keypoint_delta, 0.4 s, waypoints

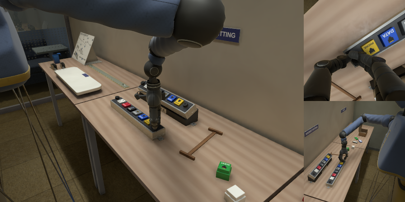R -6 543 897, 0 100 0, 5 0 100, 4, tips 0 -19 176, 15 -6 168, -15 22 180. Base. Camera 1396, -2 43 90, 100 4 0

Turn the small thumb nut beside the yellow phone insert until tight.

R504500502498500475501500525t500488500i500525507m500508499 B500500500
